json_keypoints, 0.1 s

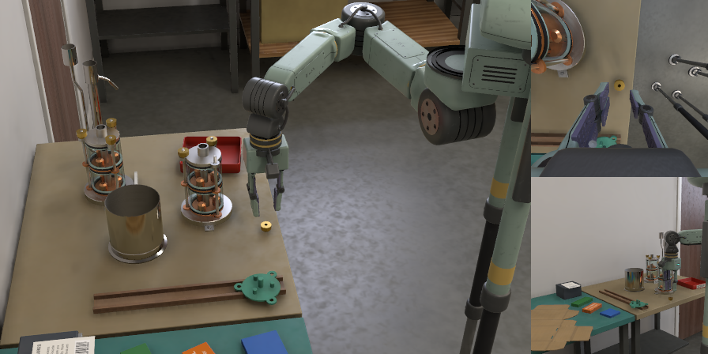R 578 49 72, 0 0 -100, -92 -40 0, 34. Base. Camera 267 1300 1026, 20 -80 -57, -97 -24 0
{"arm": {"points": [578.9, 48.3, 192.1, 603.0, 59.3, 72.0, 554.0, 37.7, 72.1]}, "base": [0.0, 0.0, 0.000]}

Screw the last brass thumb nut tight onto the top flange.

{"arm": {"points": [577.8, 49.0, 172.0, 600.3, 62.9, 52.0, 554.3, 35.6, 52.1]}, "base": [0.0, -0.1, 0.000]}
